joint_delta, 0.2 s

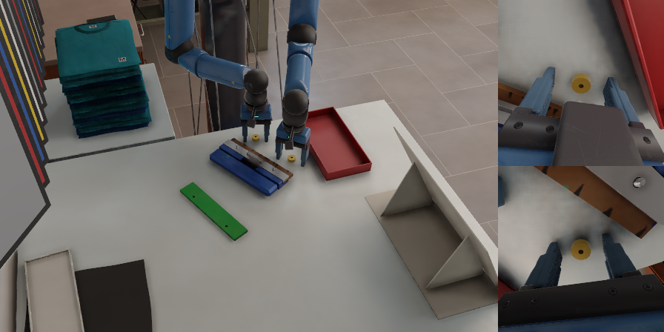R joints -21 -16 115 0 -99 -129, 321 -123 14, 0 0 -100, -50 -87 0, 59. L joints -37 21 73 0 -94 164, 463 -77 13, 0 0 -100, 81 59 0, 72. Torso joints 677. Camera 1445 -810 1186, -61 36 -70, 51 86 0

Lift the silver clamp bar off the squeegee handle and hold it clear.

L501501500500500499500
